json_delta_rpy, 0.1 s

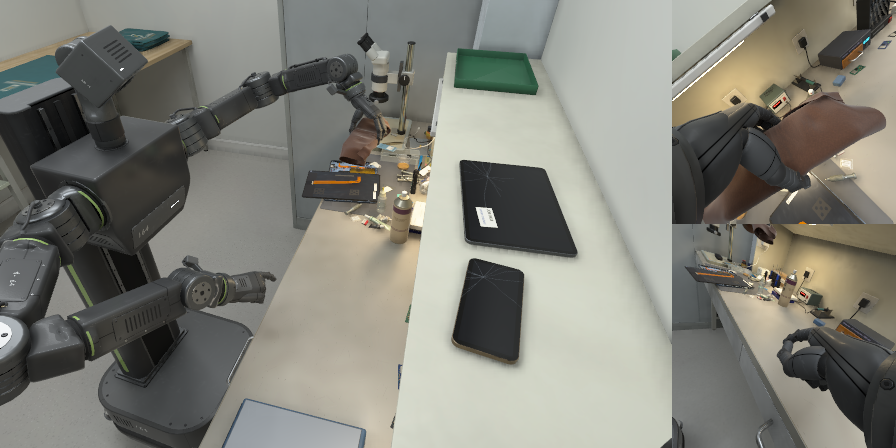R 400 -69 823, -13 38 -92, 74 66 17, 0, tips 28 65 79, 24 92 102, 5 34 53, -8 32 49, -18 31 46. L 517 434 993, -2 -17 -98, -99 12 0, 64, tips 15 2 104, 17 -79 105, 3 -72 105, -11 -72 102, -23 -85 88. Base. Camera 775 -613 1525, -25 75 -62, 95 32 1

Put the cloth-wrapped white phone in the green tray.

{"left": {"position": {"x": 0.2, "y": 4.4, "z": -0.2}, "rotation": {"roll": 0.0, "pitch": 0.1, "yaw": 0.6}, "grip": 0.61}}
